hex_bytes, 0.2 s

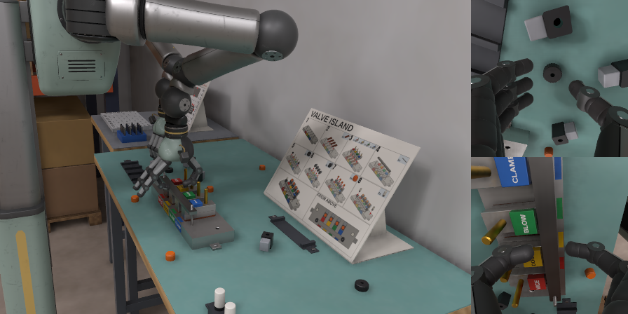R -140 451 1053, 0 100 1, -90 0 -43, 32, tips 0 -26 128, 23 101 130, 0 24 131, -23 101 130. L -216 481 1389, -1 100 0, 75 1 66, 42, tips 0 32 144, 23 -27 146, 0 -27 146, -23 -26 146. Base. Camera 534, 1 32 95, 100 -4 0

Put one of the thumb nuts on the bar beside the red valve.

86474364F800800800BE18008008008008008008008008008008008008037FD819800800800AA08007D47F5800800800800800800800800800800800800
